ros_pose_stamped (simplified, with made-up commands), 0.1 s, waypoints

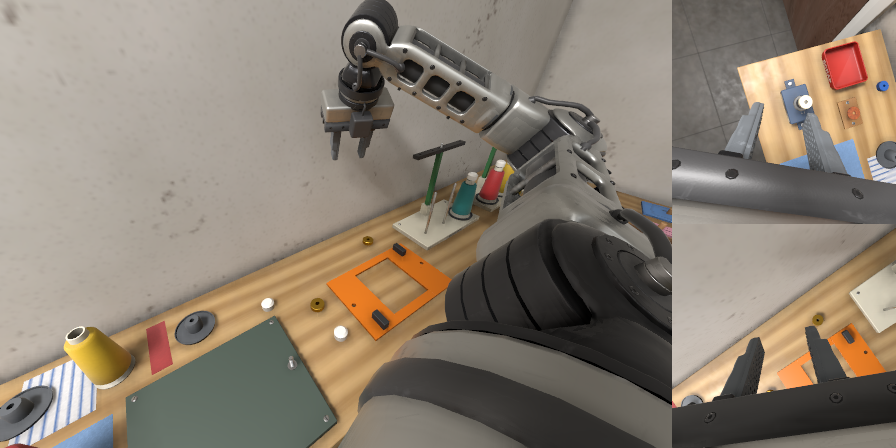R 382 -477 1058, 34 -29 -90, -64 -77 0, 44. L 366 356 1002, 33 33 -88, 71 -71 0, 42. Base. Head -52 36. Camera 94 -69 1242, 50 -64 -59, -79 -62 0
right_pose: {position: {x: 0.3819, y: -0.4774, z: 1.0576}, orientation: {x: 0.916, y: -0.330, z: 0.214, w: 0.079}}
right_gripper: {position: 0.0443}
left_pose: {position: {x: 0.3664, y: 0.3556, z: 1.0023}, orientation: {x: -0.897, y: -0.370, z: -0.223, w: 0.094}}
left_gripper: {position: 0.0422}
base: {forward: 0.0000, left: 0.0000, turn_left: 0.000}
head: {pan: -0.908, tilt: 0.629}

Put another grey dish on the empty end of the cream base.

right_pose: {position: {x: 0.4109, y: -0.3845, z: 1.0534}, orientation: {x: 0.941, y: -0.249, z: 0.224, w: 0.059}}
left_pose: {position: {x: 0.3666, y: 0.3553, z: 1.0029}, orientation: {x: -0.898, y: -0.369, z: -0.222, w: 0.095}}
base: {forward: -0.0001, left: -0.0002, turn_left: 0.000}
head: {pan: -0.899, tilt: 0.629}
